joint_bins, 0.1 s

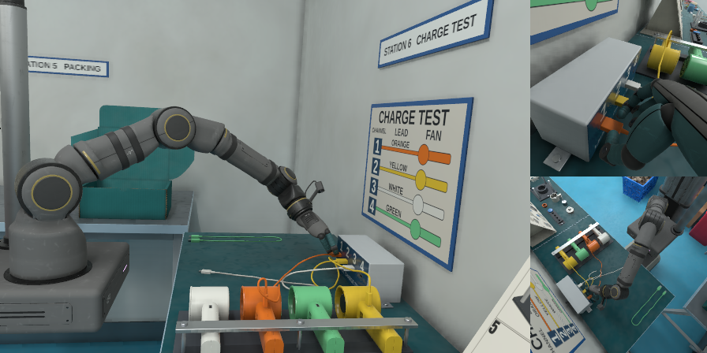R joints -26 56 -5 64 129 -57 -26, 659 108 50, 58 4 -81, 1 -100 -5, 11, tips 14 24 90, 14 56 92, 5 37 56. Torso joints 445. Base. Camera 345 -799 356, 15 98 -14, 99 -14 5

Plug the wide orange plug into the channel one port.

124 114 126 146 120 136 134 34 128 128 128 128 128 128 128 128 129 128 128 128 128
